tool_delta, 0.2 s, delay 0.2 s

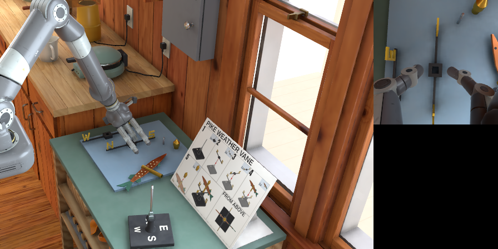R -166 1157 1719, 38 90 22, 51 -1 -86, 46, tips 0 -36 176, 30 124 157, 0 33 178, -30 124 157. Base. Camera 1979, 4 54 84, 100 -7 0

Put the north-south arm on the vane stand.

R485500529501499500501t500500500m500500500r500500500 B500500500
